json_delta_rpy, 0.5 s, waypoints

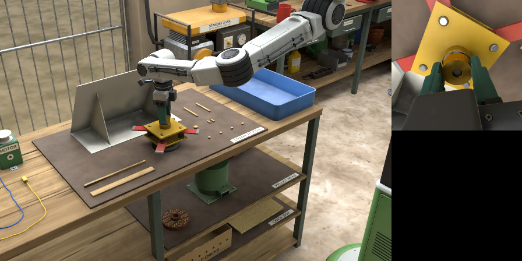R 681 398 128, 0 0 -100, -62 79 0, 39. Base. Camera -528 1188 903, 68 -53 -50, -62 -79 -1

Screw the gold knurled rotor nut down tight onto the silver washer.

{"arm": {"position": {"x": -0.3, "y": -0.3, "z": 0.4}, "rotation": {"roll": 0.0, "pitch": 0.0, "yaw": 2.5}, "grip": 0.58}, "base": {"forward": 0.0, "left": -0.2, "turn_left": 0.0}}
